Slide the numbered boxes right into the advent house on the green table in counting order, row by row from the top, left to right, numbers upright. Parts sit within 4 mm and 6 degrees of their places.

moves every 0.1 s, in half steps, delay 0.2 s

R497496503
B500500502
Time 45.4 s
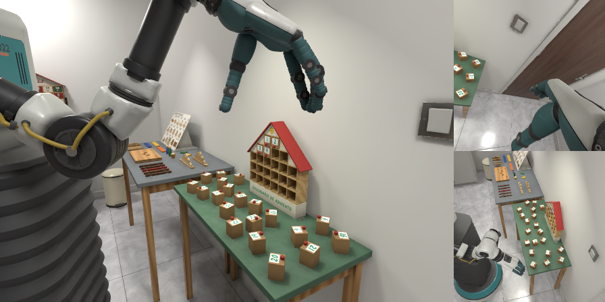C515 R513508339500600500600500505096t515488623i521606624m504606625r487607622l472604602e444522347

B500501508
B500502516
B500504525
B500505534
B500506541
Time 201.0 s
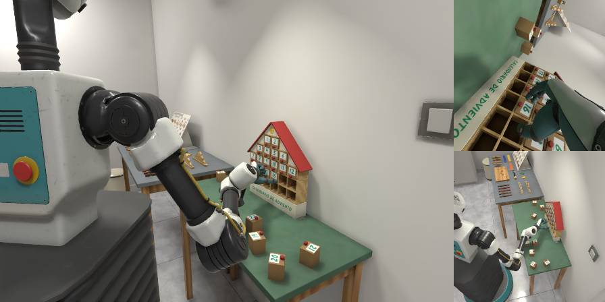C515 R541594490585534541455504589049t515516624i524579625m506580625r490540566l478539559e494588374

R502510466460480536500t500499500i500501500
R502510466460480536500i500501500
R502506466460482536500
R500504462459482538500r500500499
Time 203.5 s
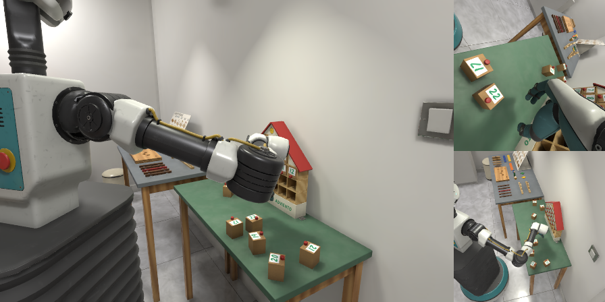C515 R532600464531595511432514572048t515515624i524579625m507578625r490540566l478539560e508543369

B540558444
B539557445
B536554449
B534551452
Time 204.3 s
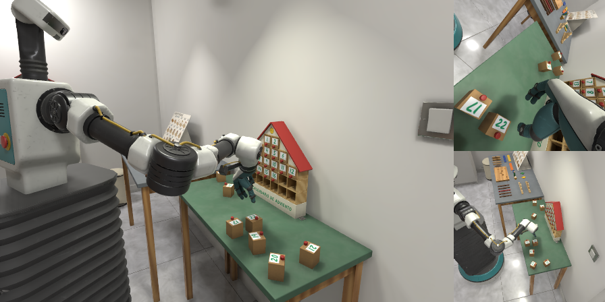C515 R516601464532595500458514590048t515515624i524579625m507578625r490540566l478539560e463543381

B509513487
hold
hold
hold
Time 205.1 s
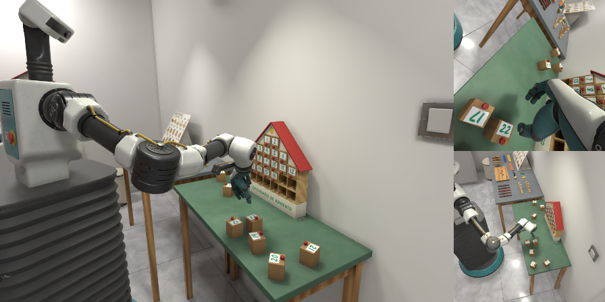C515 R514601463532595499463514592048t515515624i524579625m507578625r490540566l478539560e458543384

hold
R491498484500496510500
R483502465499492524500
R473510440498488536500
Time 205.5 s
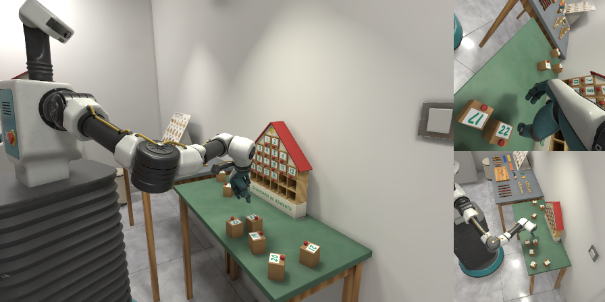C515 R514601464532595499463514592048t515515624i524579625m507578625r490540566l478539560e458543384

R463520428498486543500
R464528432500488537500
R471532448500492527500
R481524469501496515500
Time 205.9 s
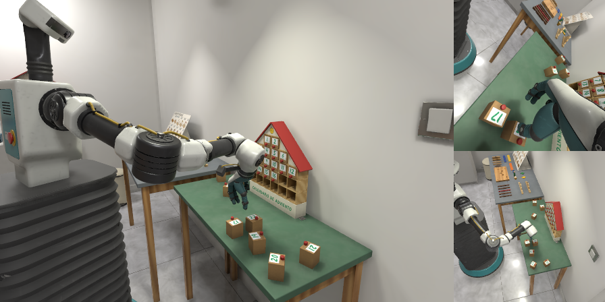C515 R509603454512599499454506589048t515515624i524579625m507578625r490540566l478539560e459537382

hold
hold
R496496501
hold
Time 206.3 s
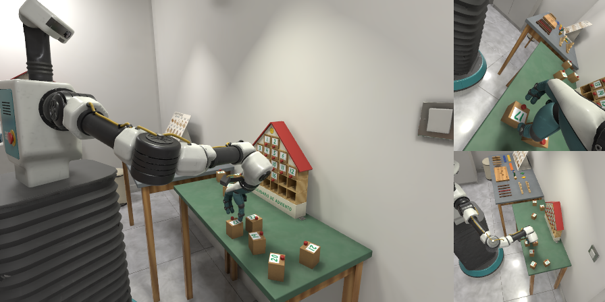C515 R505609447500600501451499587048t515515624i524579625m507578625r490540566l478539560e459538382

hold
R497512497498498500500
R495528495
R493538496
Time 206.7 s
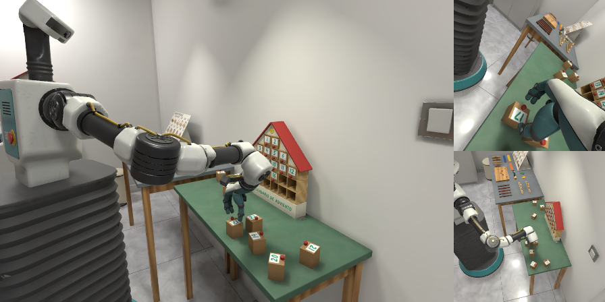C515 R505609447500600500451500587048t515515624i524579625m507578625r490540566l478539560e459538382

R496534499t500505500i500495500m500495500
R496526499
R498516500i500495500m500495500
R498506500t500504500i500495500m500495500
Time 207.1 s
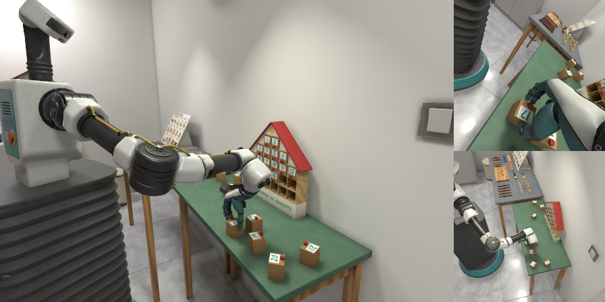C515 R504615447500600500450500587047t515516624i524578625m507577625r490540566l478539560e457545384

R498502500t500501500i500499500m500499500
R498498500t500507499i500497499m499497499r500500499l501500499
R498494500t501514497i499495499m499495498r500500497l501500497
R498484500t501517496i499492498m499492497
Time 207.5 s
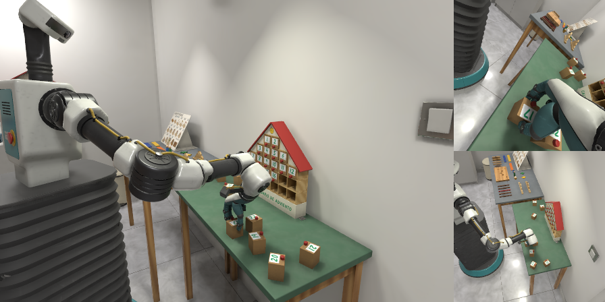C515 R504618447500600500450500587039t515519624i524574626m507573626r490540566l478539560e456548385

R500468502500498498500r500500497l501500497
R504438509496490489500t501516497i499491499m500491498r500500497l501501497
R512414517493482478500
R521402525489472467500r500500497l500500498
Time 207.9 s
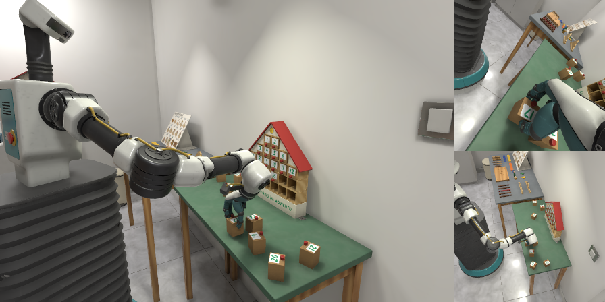C515 R505613447502600499448502585036t515521624i523573625m506573625r490540562l479539556e457543383

R526412531491468459500r500500497l500500498
R530436531490464453500
R532460530491464449500t501517496r500501498l500501498
R533482528491464451500
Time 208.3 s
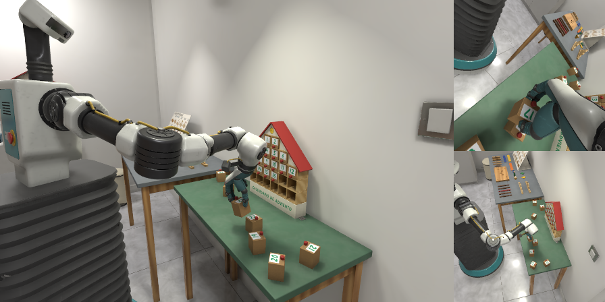C515 R511596452529596496435523573036t515521624i523572626m506572625r490540559l479540553e460534383

R534490528491464451500
R534498530491466451500r499501499l500501499
R534502532489466450500
R534504532487466450500
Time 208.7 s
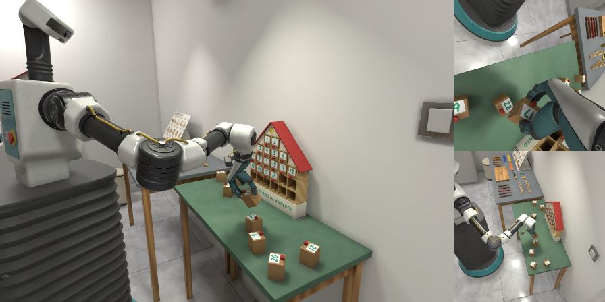C515 R520594458559581501432549554036t515521624i523573626m506572625r490541557l479541552e459546387

R535506535485466449500r500501499l500501499
R537506537483466449500
R536508541481466448500
R537508543479468450500
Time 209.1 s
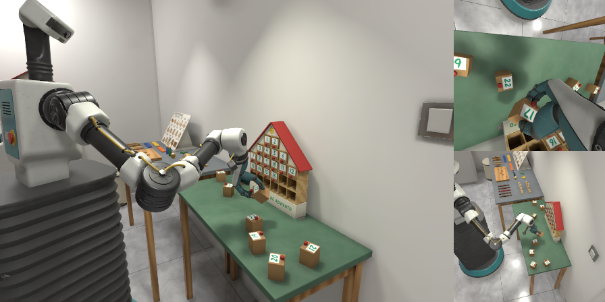C515 R528595465581558511442574533036t515521624i523573626m506572625r490542556l478542551e453565398

R535508545479470450500
R538504550477470449500
R536502549474472451500
R534500549475476459500
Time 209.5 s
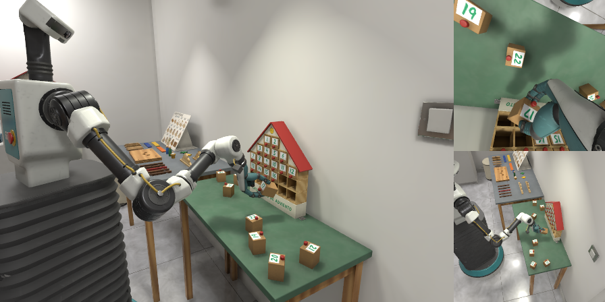C515 R536595475592532523465593511036t515521624i523573626m506572625r490542556l478542551e445579414

R529498542481480467500
R518496527488488479500
hold
hold
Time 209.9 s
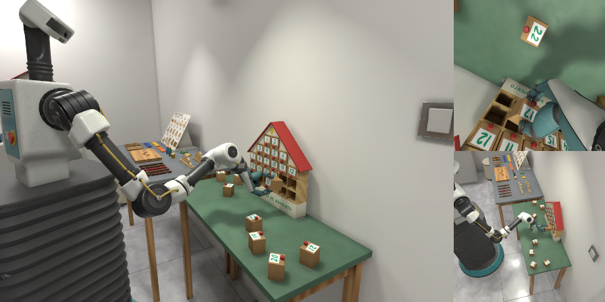C515 R542595484593514533487599495036t515521624i523573626m506572625r490542556l478542551e440584426

hold
hold
R496492499498502501500
R497490497496502501500
R500488500496502501500
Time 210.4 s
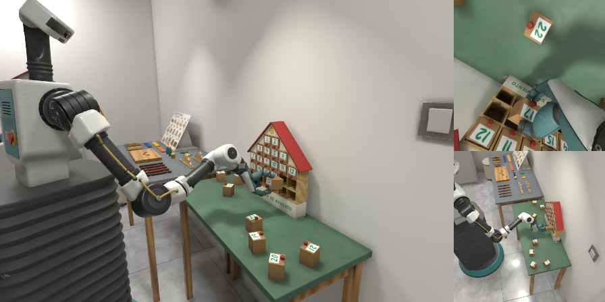C515 R542595484593514533487599494036t515521624i523573626m506572625r490542556l478542551e440584426

R503492505
R506492510
R507490514
R509488512
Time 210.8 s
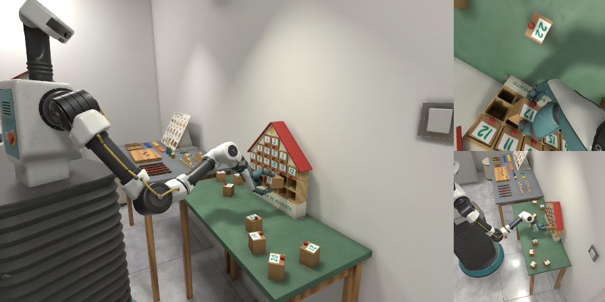C515 R543594484594515532487599492036t515521624i523573626m506572625r490542556l478542551e441584428

R510492510501496496500t500516497r500501500
R516500504504490491500
R521506499507482485500
R523508497510480482500
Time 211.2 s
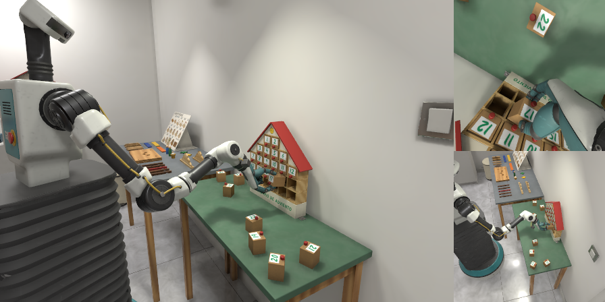C515 R545593486593513534489599492036t515521624i523573626m506572625r490543556l478542551e442583430

R521506499508482483500
R513502499505490489500
hold
hold
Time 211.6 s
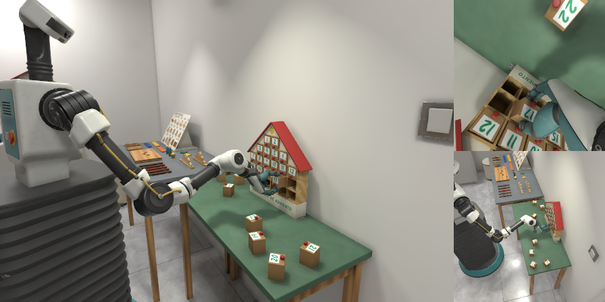C515 R550595486589502545499600497036t514521624i523572626m506572625r490543556l478542551e442582425

hold
R498498500t501512498i500494499m500494498
R498500500t500504499i500498499m500498499
R498502501t500499500i500501500m500501500
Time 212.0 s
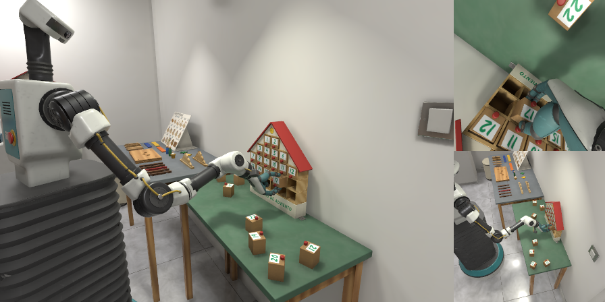C515 R550595486589501545500600497037t514521624i523572626m506572625r490543556l478542551e442582424

Rt500497500i500503500m500503500
R496502499t500496500i500505500m500505500
R494502499t500495500i500506500m500505500r500499502l500498504
R487502495i500503500r500498506l500499503
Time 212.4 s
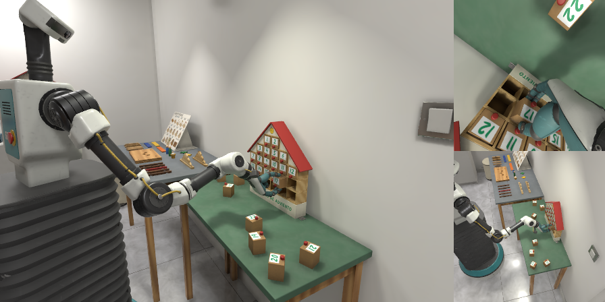C515 R550596487589501545500600497041t514518624i523575626m506575625r490543556l478542551e442583425

R476498488500500502500t501498500r500499504l501498506
R465496482497500503500t501500500l501500503
R463496481496500507500r500498503l500500503
R472510487496500507500t500501500r500498504l500500502
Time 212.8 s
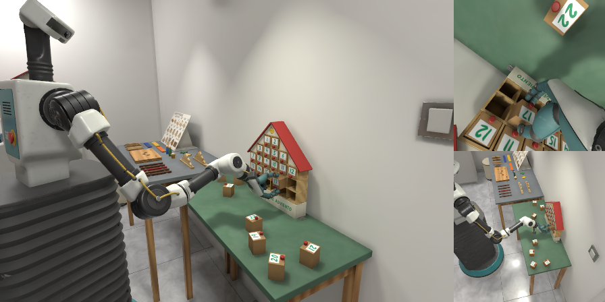C515 R547597485589502545499600497050t515514624i523579626m506579625r490541561l478540556e441583423

R489522495496500507500
R510526509r500500502
R528514519l500500501
R538504523r500501501
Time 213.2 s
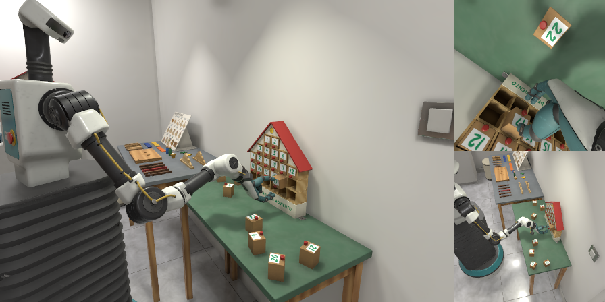C515 R543600483589508545494600494049t515515624i523579626m506579625r490539564l478540558e439584419

R537498519
R527494515l501499501
R517496508
hold
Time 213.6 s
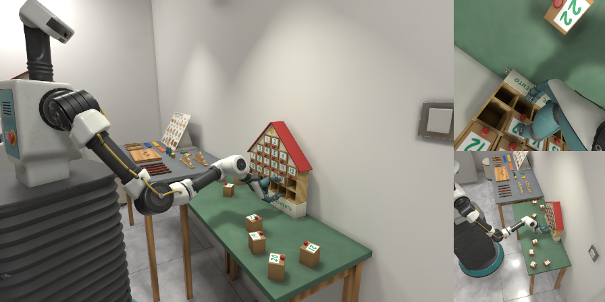C515 R551602487589508545494600494049t515515624i523579626m506579625r490540566l478540559e442583427

hold
hold
R492494498
R481494492t501501500
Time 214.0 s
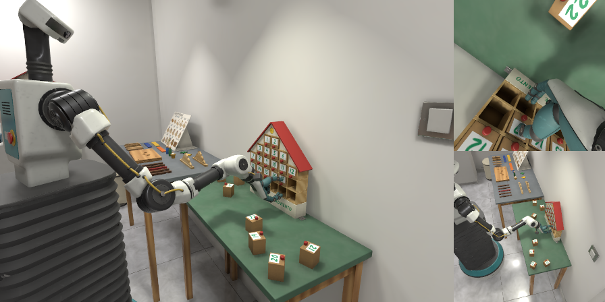C515 R552602488589508545494600494049t514515624i523579626m506579625r490540566l479539560e443582429

R469492485
R460486485502502500500
R453466510510508509500
R448446546519514517500
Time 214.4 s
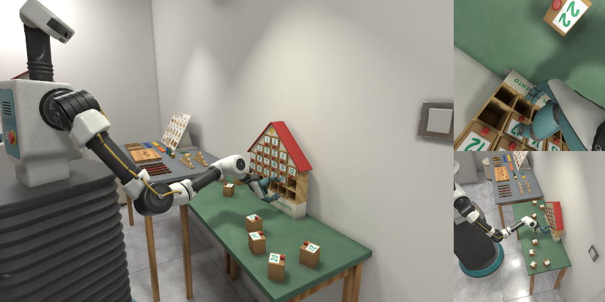C515 R548601486589508545494600494048t515515624i523579626m506579625r490540566l479539560e442583426

R442448583531522526500
R439466603538526531500
R437484615541530534500
R438492617541530534500
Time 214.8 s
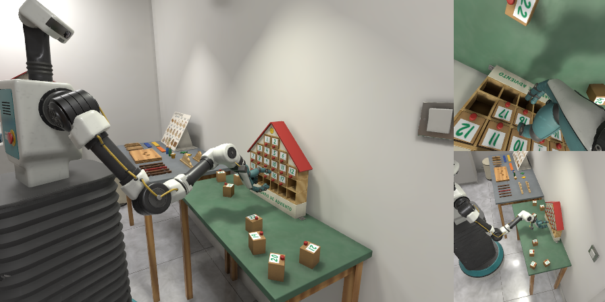C515 R538594495592513536482598510048t515515624i523579626m506579625r490540566l479539560e439585430

R441498614541530534500
R441500614541528536500
R441502614539528536500
R439504615539528536500
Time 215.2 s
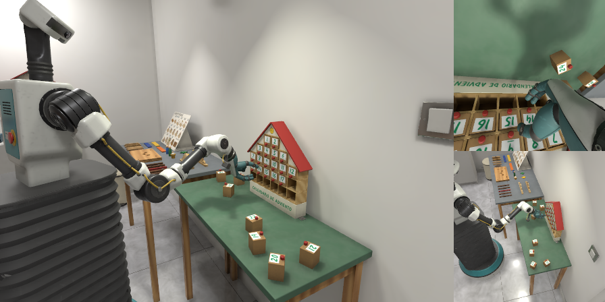C515 R526594520593529521464582545048t515515624i523579626m506579625r490540566l479539560e432583456

R439504613537528533500
R439504611537528533500
R439504611537528535500
R439506611539528536500
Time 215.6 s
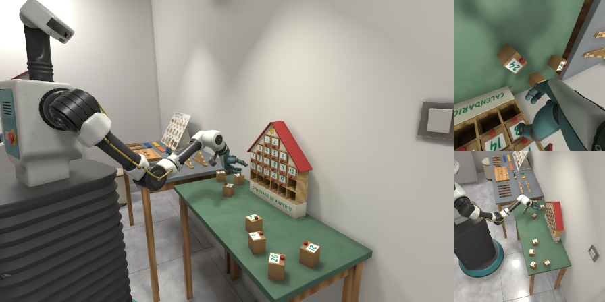C515 R516596539589544514459561568048t515515624i523579626m506579625r490540566l479539560e427579468

R438508611539528538500
R436510606537526537500
R436516606537526537500
R438522601537526535500
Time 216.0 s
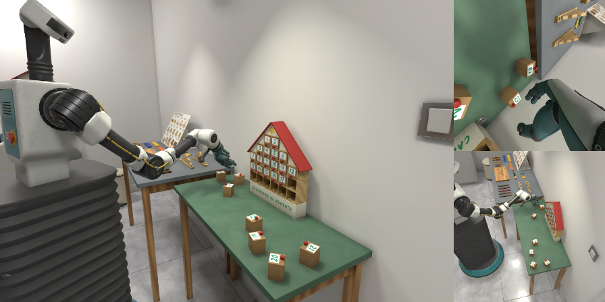C515 R502599563576564511464528589048t515515624i523579626m506579625r490540566l479539560e422571483

R447532580530522530500
R459536554524516522500
R476526525512508511500
hold
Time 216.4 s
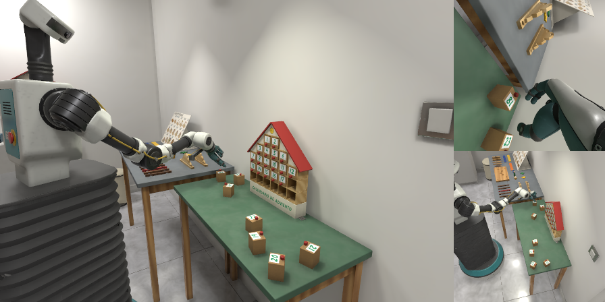C515 R492604579565575514474505596048t515515624i523579626m506579625r490540566l479539560e419566489

R496498499502500500500
hold
hold
R499516498
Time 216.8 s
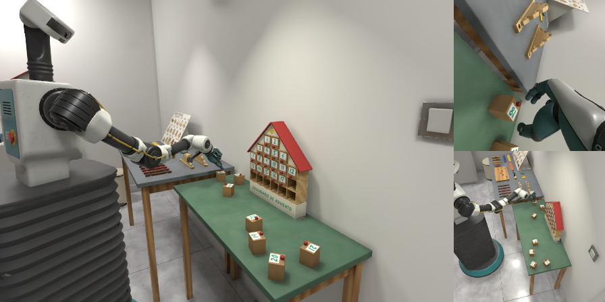C515 R490607581562577516476500597048t515515624i523579626m506579625r490540566l479539560e418565489

R499536498
R497550495
R499544498t500505500i500495500m500495500
R499532498
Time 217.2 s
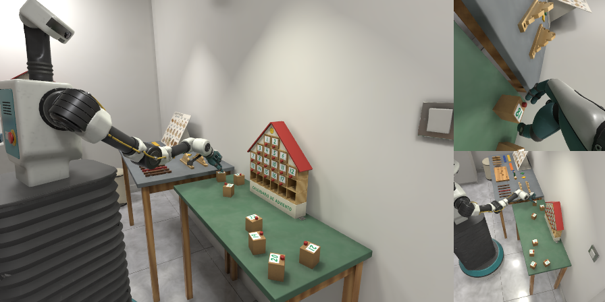C515 R490612581562577516476500597048t515515624i523579626m506579625r490540566l479539560e419565489

R498518500i500495500m500495500
Rt500504500i500495500m500495500
R496502499t500502500i500498500m500499500
R496498499t501508499i500496499m500497499r500500499l500500498
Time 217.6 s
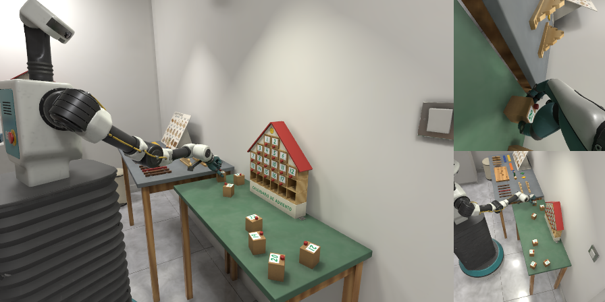C515 R490618581563576516476500597040t515519624i523574626m506574625r490540566l479539560e420564490

R498494500t502515497i499494498m500494498r500500497
R498484500t502518496i499492498m500493497l501500497
R500470498501500502500t502518496i499491498m500491497r500500497
R514448491514508511500r500500497l501501497
R533432483530516521500m500492498
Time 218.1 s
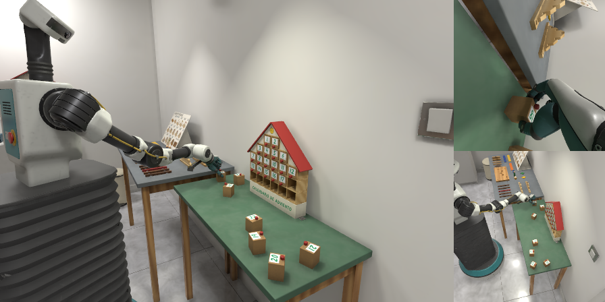C515 R490618581562577516476500597037t515521624i523573625m506573625r490540563l479539558e420564490

R542428477540520530500r500500497l500500498
R543434475546522533500r500500497l500500498
R540442470547524536500
R536448467547524537500r500501498l500501498
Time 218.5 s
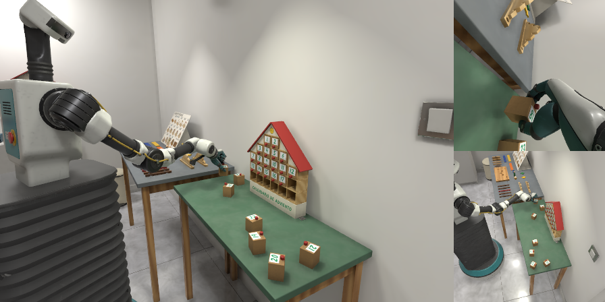C515 R495607579555580523485482597036t515521624i523573625m507573625r490540560l479540555e422568485

R531458464547524537500
R527464463547526536500
R522474460543528535500r499501499l500501499
R518480459541528536500
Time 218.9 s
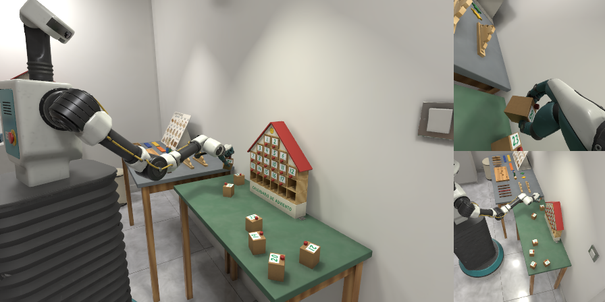C515 R502598573539582542509452587036t515521624i523573625m507573625r491541558l479540552e426574477

R514488456536532539500
R508490457534534541500r500501499
R504488458531536542500
R502486457531534542500
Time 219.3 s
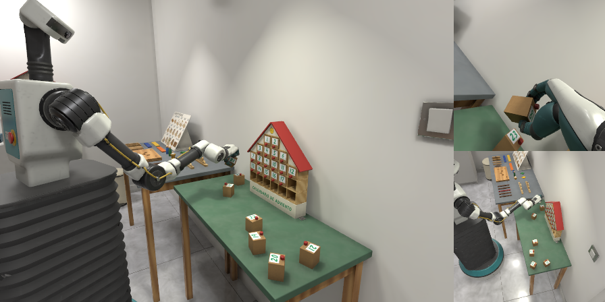C515 R507594565528576558543436564036t515521624i523573625m507573625r490542557l478541551e425582467

R503490451535528543500
R503496443537522543500
R507502434541510544500
R509506434544500541500
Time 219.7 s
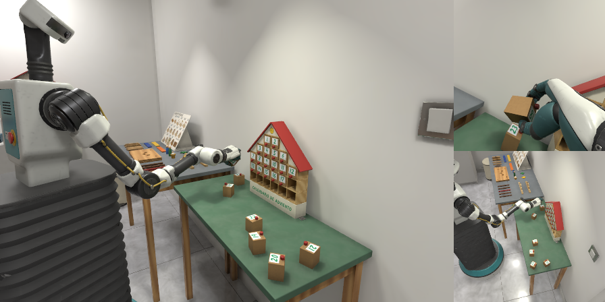C515 R507592556520569570571441537036t515521624i523573625m507573625r490542556l478541551e421587459

R512512439540490532500
R511516453534486522500
R507516469524484510500
R502518482518484502500
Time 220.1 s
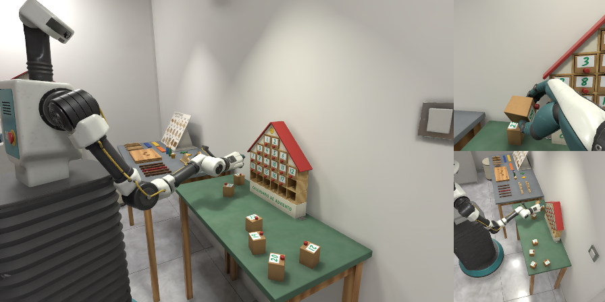C515 R509594546506553584584452524036t515521624i523573625m507573625r490542556l478541551e424590448

R499516487513486497500
R498512489513488497500
R501506488513490497500
R504500482514492501500
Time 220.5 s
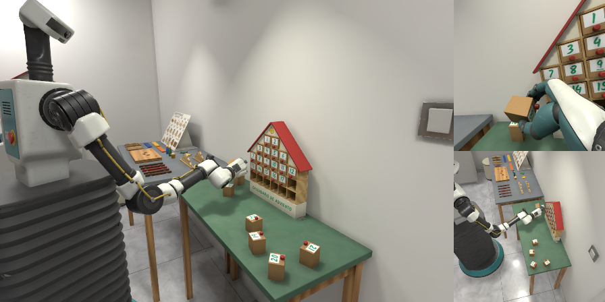C515 R510597542496541591583451526036t515521624i523573625m507573625r490542556l478541551e431589439

R512496464517492516500
R516494448517490533500
R516492446511492540500
R512490458505496542500
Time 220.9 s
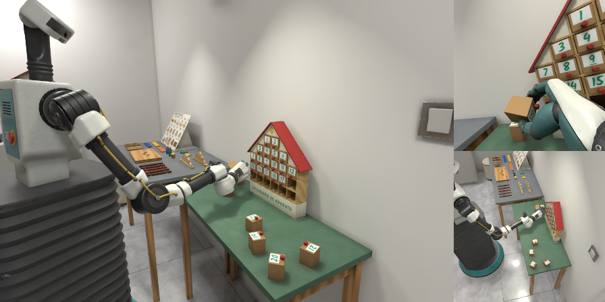C515 R511598538490532594583451526036t515521624i523572625m507573625r490542556l478541551e438585432

R510488467501502539500
R511484472500506537500
R513482470500508535500
R516482467501510539500
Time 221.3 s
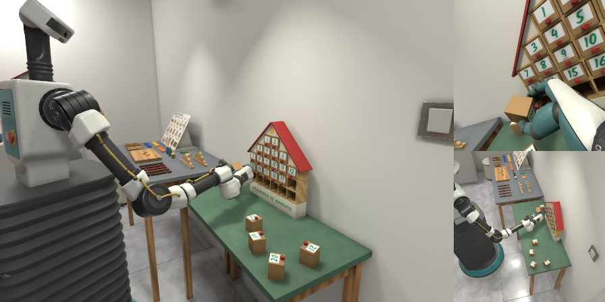C515 R514597529480523595593473526036t515521624i523572625m507573625r490542556l478541551e440584425

R517486461503512542500
R518488457502516546500
R519492453503518548500
R519492451505522548500
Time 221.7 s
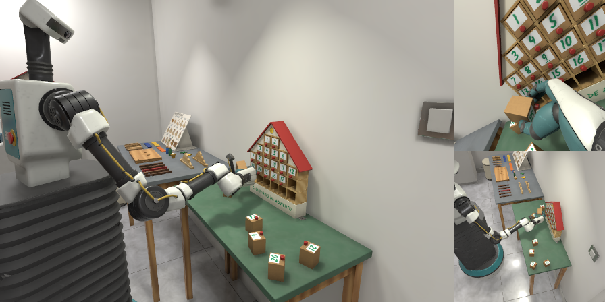C515 R517595523481518597598498520036t515521624i523573625m507573625r490542556l478541551e439584421

R518494449507524549500
R518492447507526549500
R517492444507528549500
R517494442507532551500
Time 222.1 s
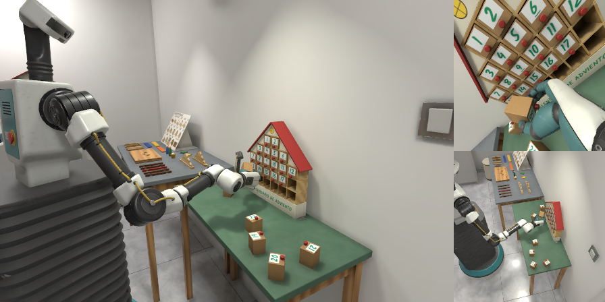C515 R522594513490511599596529507036t515521624i523573625m507573625r490542556l478541551e438584414

R515494442508534553500
R517492444508534553500
R519492445508534555500
R521494445506532555500
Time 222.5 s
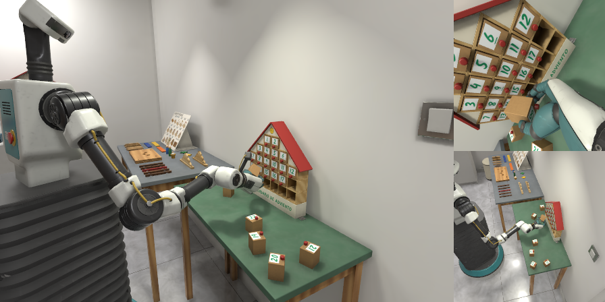C515 R526593502507506600581559491036t515521624i523573625m507573625r490542556l478541551e439581406

R525496444505530557500
R524498448506528553500
R516498467504518536500
hold
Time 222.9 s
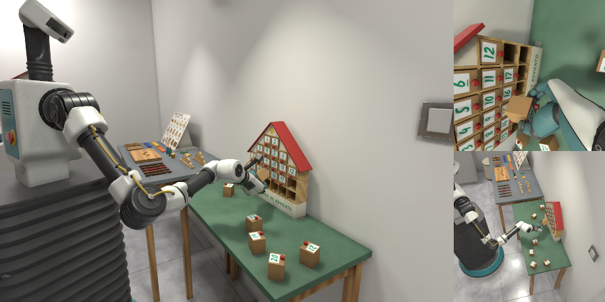C515 R533593490528509595546586478036t515521624i523573625m507573625r490542556l478541551e446571396

R498496500500502502500
hold
hold
hold
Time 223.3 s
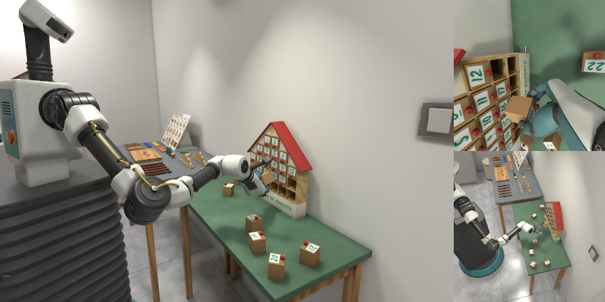C515 R534593487533511594534591477036t515521624i523573625m507573625r490542556l478541551e447569395

R512500476506510520500
R525502454511520542500
R540504435517528553500
R543506436521528552500
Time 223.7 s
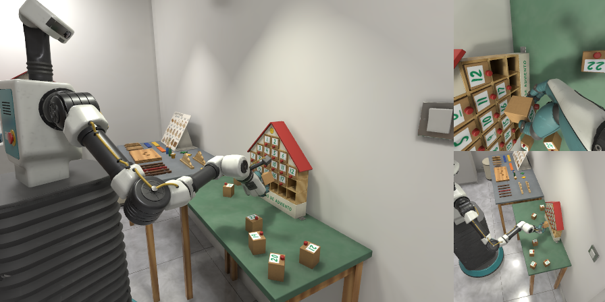C515 R535593486535511593531592477036t515521624i523573625m507573625r490542556l478541551e448569395

R551502448523524542500
R552498463522518530500
R535496481515510516500
hold
